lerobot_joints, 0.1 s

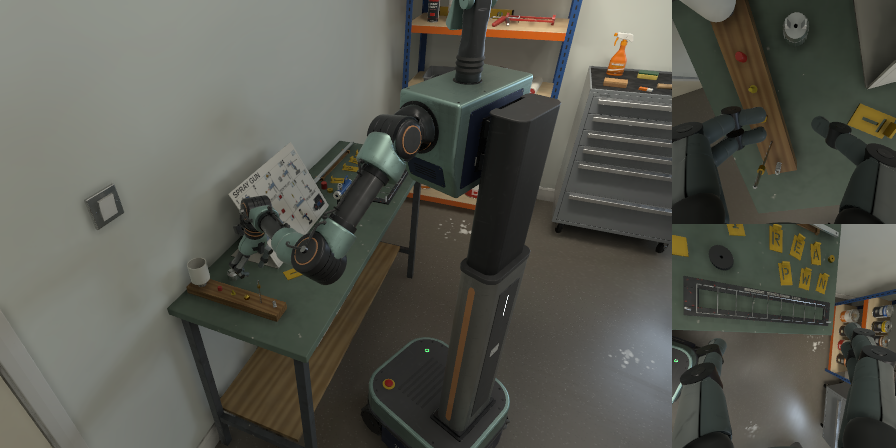R joints 7 41 123 28 -97 73, 509 -389 264, 48 -16 -86, 46 -79 40, 126, tips 0 -75 146, 12 74 147, -12 74 147. L joints -11 51 105 40 -80 106, 416 474 98, 18 12 -98, 8 -99 -11, 46, tips 0 38 137, 12 -25 131, -12 -25 131. Torso joints 792. Base. Camera -547 962 979, 62 -54 -57, -67 -74 -3
{"right_j1.pos": 6.9, "right_j2.pos": 40.6, "right_j3.pos": 122.7, "right_j4.pos": 28.3, "right_j5.pos": -96.9, "right_j6.pos": 73.1, "right_grip.pos": 100, "right_thumb_x.pos": 0.0, "right_thumb_y.pos": -74.9, "right_thumb_z.pos": 145.6, "right_index_x.pos": 11.5, "right_index_y.pos": 73.7, "right_index_z.pos": 146.7, "right_middle_x.pos": -11.5, "right_middle_y.pos": 73.7, "right_middle_z.pos": 146.7, "left_j1.pos": -11.2, "left_j2.pos": 50.6, "left_j3.pos": 104.8, "left_j4.pos": 40.4, "left_j5.pos": -79.6, "left_j6.pos": 106.3, "left_grip.pos": 37, "left_thumb_x.pos": 0.0, "left_thumb_y.pos": 38.1, "left_thumb_z.pos": 137.4, "left_index_x.pos": 11.5, "left_index_y.pos": -25.4, "left_index_z.pos": 131.0, "left_middle_x.pos": -11.5, "left_middle_y.pos": -25.4, "left_middle_z.pos": 131.0, "t1.pos": 792.3, "forward.pos": 0.0, "left.pos": 0.0, "turn_left.pos": 0.0}

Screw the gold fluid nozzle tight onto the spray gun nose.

{"right_j1.pos": 6.9, "right_j2.pos": 40.6, "right_j3.pos": 122.8, "right_j4.pos": 28.3, "right_j5.pos": -96.9, "right_j6.pos": 73.2, "right_grip.pos": 100, "right_thumb_x.pos": 0.0, "right_thumb_y.pos": -74.9, "right_thumb_z.pos": 145.6, "right_index_x.pos": 11.5, "right_index_y.pos": 73.6, "right_index_z.pos": 146.8, "right_middle_x.pos": -11.5, "right_middle_y.pos": 73.6, "right_middle_z.pos": 146.8, "left_j1.pos": -10.8, "left_j2.pos": 53.4, "left_j3.pos": 102.3, "left_j4.pos": 45.6, "left_j5.pos": -80.3, "left_j6.pos": 107.6, "left_grip.pos": 26, "left_thumb_x.pos": 0.0, "left_thumb_y.pos": 28.1, "left_thumb_z.pos": 129.4, "left_index_x.pos": 11.5, "left_index_y.pos": -21.4, "left_index_z.pos": 131.0, "left_middle_x.pos": -11.5, "left_middle_y.pos": -21.4, "left_middle_z.pos": 131.0, "t1.pos": 792.3, "forward.pos": 0.0, "left.pos": 0.0, "turn_left.pos": 0.0}
